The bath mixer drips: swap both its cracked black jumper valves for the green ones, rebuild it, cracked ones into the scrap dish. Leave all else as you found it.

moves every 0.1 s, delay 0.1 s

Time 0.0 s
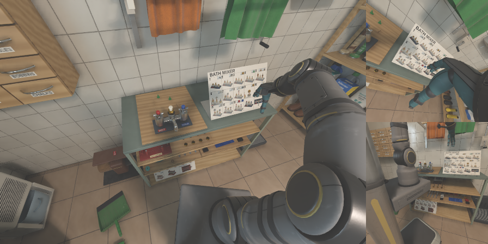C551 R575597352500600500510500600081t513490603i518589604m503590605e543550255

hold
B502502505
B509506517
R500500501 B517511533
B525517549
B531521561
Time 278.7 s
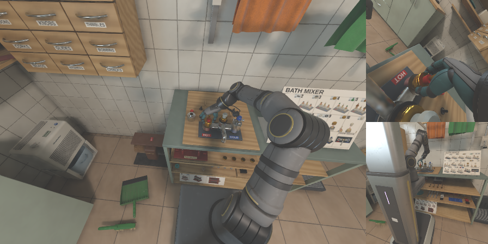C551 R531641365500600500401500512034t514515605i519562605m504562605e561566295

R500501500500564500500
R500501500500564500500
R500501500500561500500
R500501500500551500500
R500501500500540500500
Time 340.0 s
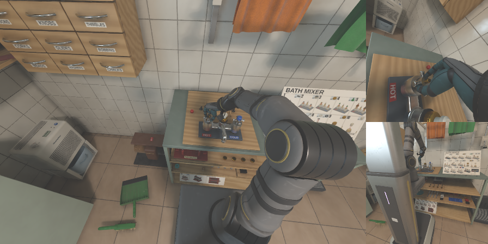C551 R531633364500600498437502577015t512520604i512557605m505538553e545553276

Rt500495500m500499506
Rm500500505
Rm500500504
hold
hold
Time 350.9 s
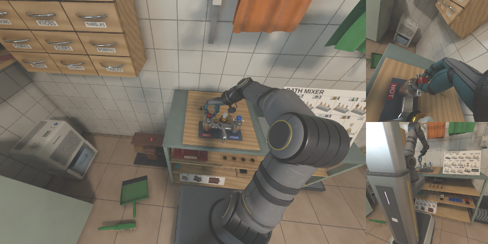C551 R532628365493599492418499558014t513526604i518553605m504552604e551556282

R500507501
R500507500t501518493i499486494
Rt502521492i499484494m500496499
R500506501t502523490i498483493m500495498
R500505501i498483493
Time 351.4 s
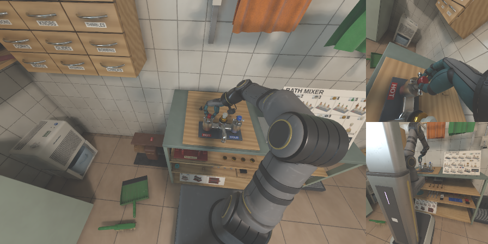C550 R532630365493600493418499558013t513526604i519552605m503551604e551556283

R500502501
R501499501t503523491
R501497501
R501495501
R501495501
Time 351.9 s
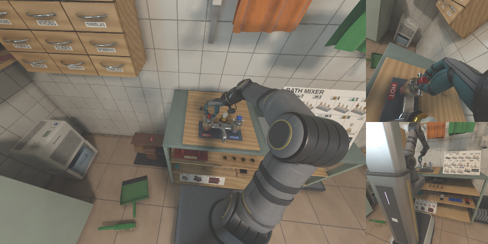C551 R532629365493599492418499557013t512526604i517553605m503551604e551556283

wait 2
R501498501t502512496i500491497m500498499
R501499501t500499500i500499500m500499500
R501500501i500501500m500501500
Rt500499500i500501500m500502500
Rt500499500i500502500m500503500
Rt500498500i500502500m500503500
Rt500493500i500507500m500506501
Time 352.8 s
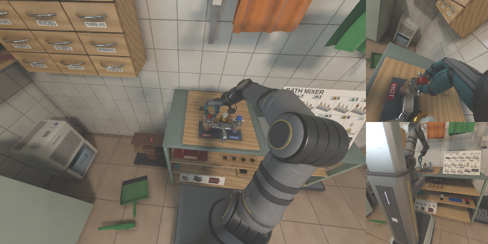C551 R532629365493600493418499558019t512523604i517556605m503554604e551556283

Rm500506501
Ri500504500
R500499500t500499500i501500500
R500494500
R500488502500501500500
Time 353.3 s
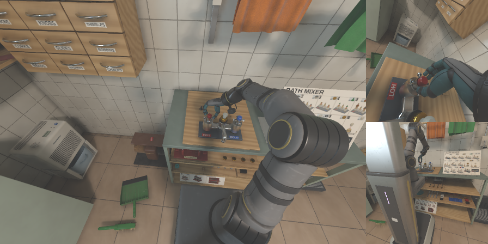C551 R532629365493599492418499558031t512517604i518561605m503560605e551556283

R499480509
R498477519501502499500
R497483535502503498500
R496494548502504498500
R495508555502504498500
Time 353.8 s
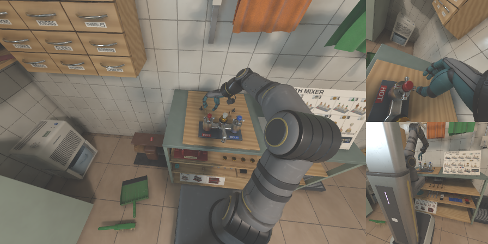C550 R531621373495600494420500560030t512518604i518561605m503561605e551557285

R494518556502504498500
R494527554503504498500
R494533551503504498500
R495539545503504498500
R496543538503504498500
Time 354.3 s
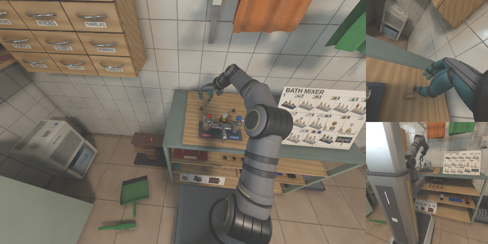C551 R528631397498600496423500564030t512518604i518561605m503561605e552572305

R497542527503504498500
R499538517503503498500
R500529509
R500521504502501500500
R500511501
